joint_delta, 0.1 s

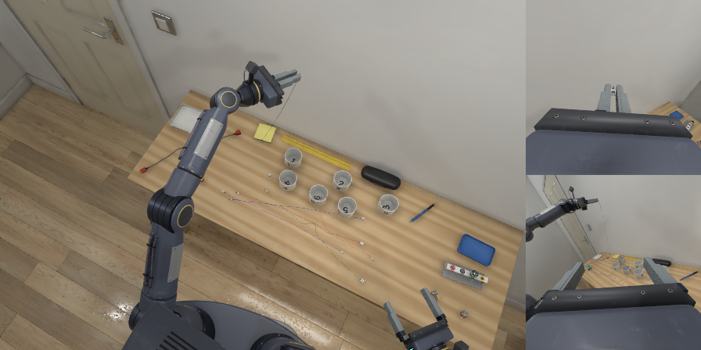R joints 87 6 8 110 64 103 57, 299 -428 404, 79 61 -7, 57 -78 -26, 110. L joints -17 52 -10 31 47 40 122, 782 7 579, 73 -66 -18, -67 -74 0, 9. Torso joints 586. Camera 60 -153 1502, 39 15 -91, 29 -96 -4

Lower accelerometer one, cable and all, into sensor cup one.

R500500500500500501500500 L508527494448496519518497
